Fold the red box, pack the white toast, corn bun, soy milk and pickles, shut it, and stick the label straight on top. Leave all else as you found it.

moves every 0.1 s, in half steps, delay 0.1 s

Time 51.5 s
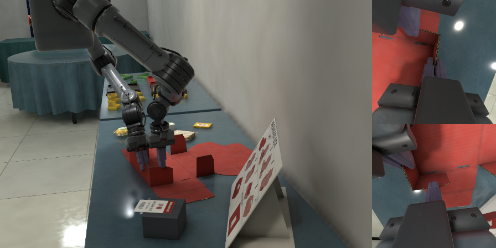C518 R470656617500600500592500539000e488558551 L454662626521584450408500461007e404574722

hold
R498504499500500500540
R498486499500500500540
R504468501500500500540
R536468515500500500540
R572480530500500500540
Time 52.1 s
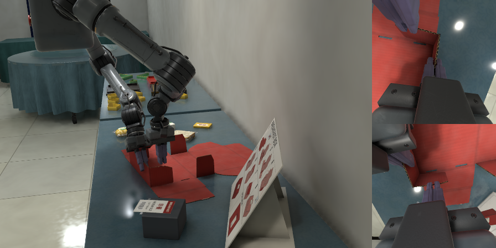C518 R472651618500600500592500539012e489557550 L453662625522584450408501461007e404574722

R590486538500500500540
R592488539500500500540e520474541
R594492540500500500540e520474545
R593496542500500500532
R591504541
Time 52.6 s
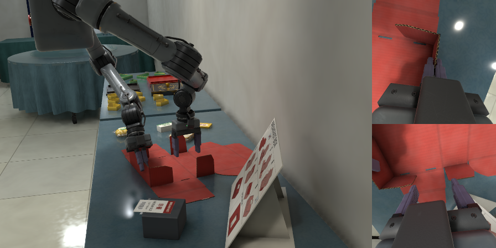C518 R499648629500600500592501539091e495549562 L453662625521584450408500461007e404574722

R586514537
R555510523
R519504508
hold
hold
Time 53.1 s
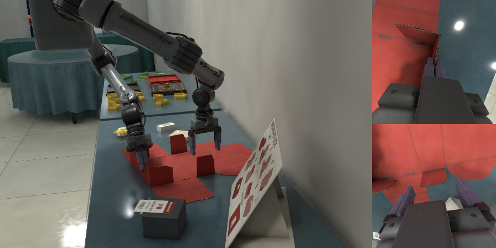C518 R511650635499600500592501539094e495548571 L454662626522584450408501461007e404574722

R501530503
R501556506
R498558503
R499546502
R491526496
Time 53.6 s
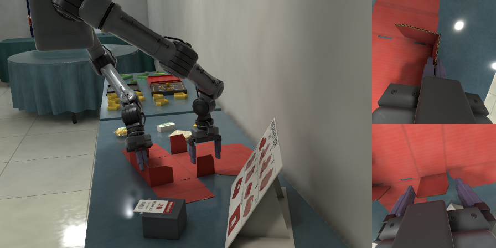C518 R511661635500600500592500539094e492552575 L454662626522584450408501461007e404574722

R484506491
R479494488
R476486489
R472480488
R467476484500500500492
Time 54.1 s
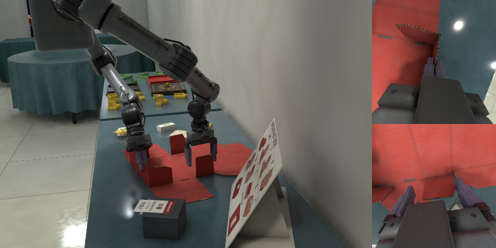C518 R506660633501600500592499539094e492553570 L453662625521584450408500462007e404574722

R464476485
R464478485499498502482e506492477
R461482483e505494479
R453490480499500504472e501502477
R442502475
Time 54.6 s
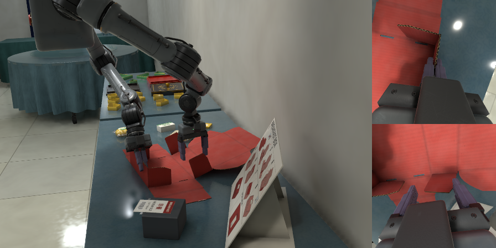C518 R500652630503600501592497539075e493551563 L453662625520584449407499462007e404573722

R439512472497500508496
R437522471
R438530470
R442538472
R454544475
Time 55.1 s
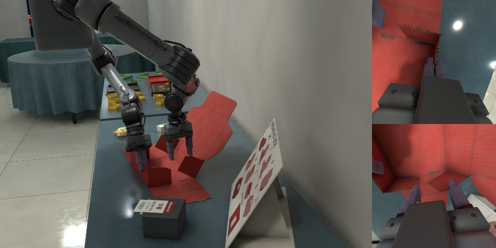C518 R486651625504600502592495539064e492553556 L453662625520584449407499462007e404573722

R471542485496500509500
R487538494
R498534503
R500528507 L498502503499500502523
hold
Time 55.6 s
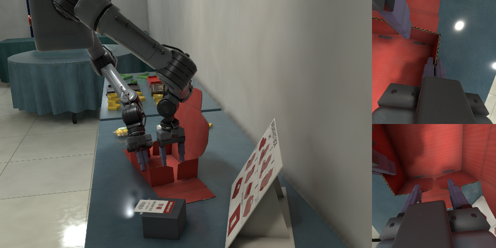C518 R480655623502600500592498539061e490556556 L454662625522584450408501461007e405573722

R501522506
hold
hold
hold
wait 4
L501498506
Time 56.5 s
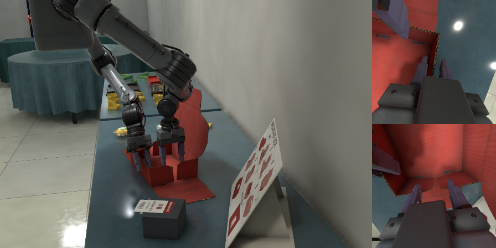C518 R480655624502600500592499539062e490556557 L453663625521584449408500461030e404574722

hold
hold
hold
L491468523
L484438545500498500470
L482434561502492501500
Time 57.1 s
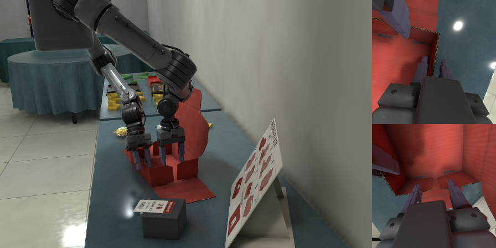C518 R480655624502600500592499539062e490556557 L452658628521584449408500461030e402570728

L481446562504486505500
L483468566503478509500
L484490572504470512500
L485498575505466513500
L483500574505466513500
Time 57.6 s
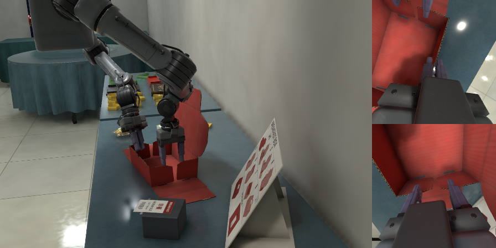C518 R480655624502600500592499539062e490556557 L448648647524587457418495443000e392561740

L483500574505466513500e473468528
L483500574505466513500
L486498573505466513500
L483498571505466513500
L483498574505466513500
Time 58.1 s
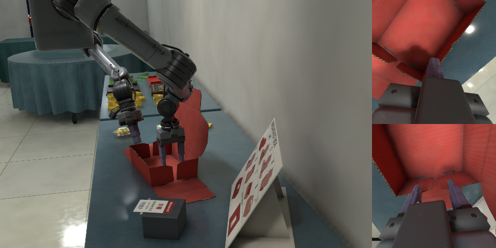C518 R480655624502600500592499539062e490556557 L443648666525592469442489419000e384553747

L480500574505466513500
L483500574505466513500
L485502575507466515500
L487506576507464515500
L487510576505466513500
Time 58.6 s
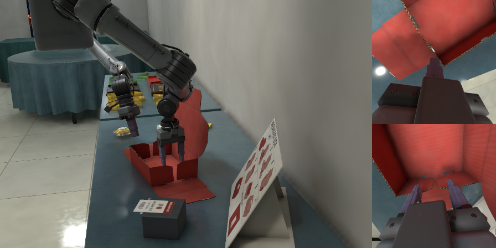C518 R480655624501600500592499539062e490556557 L439648687520596482473488404000e379545752

L488516577505466513500
L492520579505466513500
L493524580505466513500e505490506
L495526581507466515500e509494504
L495526581507466515500e511498502
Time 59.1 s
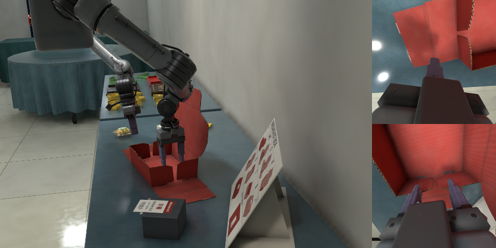C518 R480655624501600500592499539062e490556557 L436654708511599493508492401000e379542753

L496526580505466513500
L495526581505466513500
L495524574506468512500
L497514547504480508500
hold
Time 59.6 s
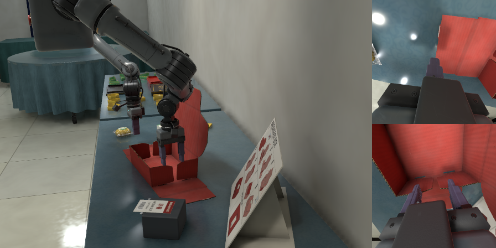C518 R480655624501600500592499539062e490556557 L435661728501600500539499408000e381543753

hold
hold
hold
hold
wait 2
L506536502505506503500
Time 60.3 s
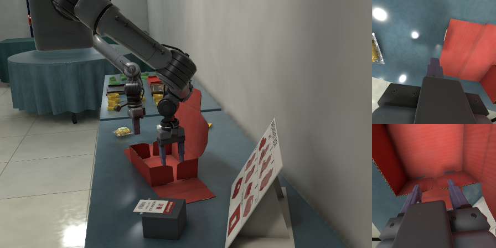C518 R480655624501600500592499539062e490556557 L435661729500600500539500408000e382543753

L511570502510512507500
L508566498508512506500
L504544501505506503500
L502524501
L503512495
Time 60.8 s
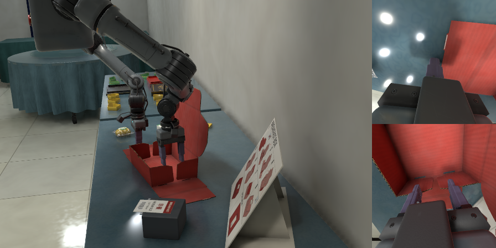C518 R480655624501600500592499539062e490556557 L436675729496600505533506406000e388553747

L503506495
L505502493
L505502489
L506502487
L506502487
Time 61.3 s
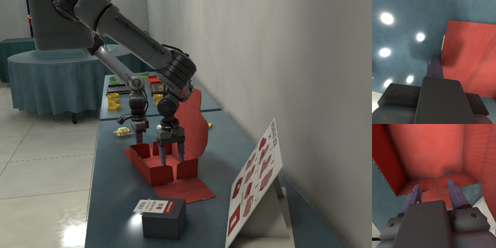C518 R480655624501600500592499539061e490556557 L437675727496600506533507406000e389554746

L505502489499502497500
L506498492504502483500
L506492492509500470500
L507490490511500464500
L505490489509498465500
